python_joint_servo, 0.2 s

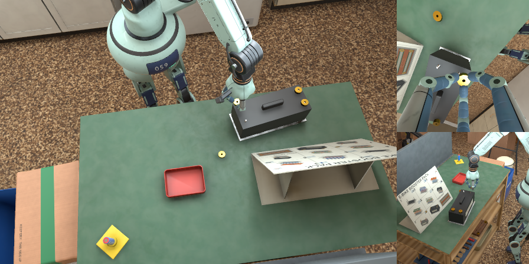R joints -14 26 108 -1 42 -145, 460 117 151, 0 1 -100, -94 35 0, 20, tips 0 -17 146, 17 10 146, -15 10 146. Torso joints 321. Base. Camera 850 -241 1097, -35 18 -92, 51 86 -3
arm.servo_j([-0.245, 0.454, 1.885, -0.015, 0.728, -2.528])
arm.gripper.move(0.020)
arm.move_thumb(0.000, -0.017, 0.146)
arm.move_index(0.017, 0.010, 0.146)
arm.move_middle(-0.015, 0.010, 0.146)
torso.move(0.321)
base.move(0.000, 0.000, 0.000)

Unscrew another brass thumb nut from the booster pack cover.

arm.servo_j([-0.200, 0.387, 1.991, -0.011, 0.695, -2.114])
arm.gripper.move(0.005)
arm.move_thumb(0.000, -0.009, 0.143)
arm.move_index(0.004, 0.003, 0.140)
arm.move_middle(-0.003, 0.005, 0.141)
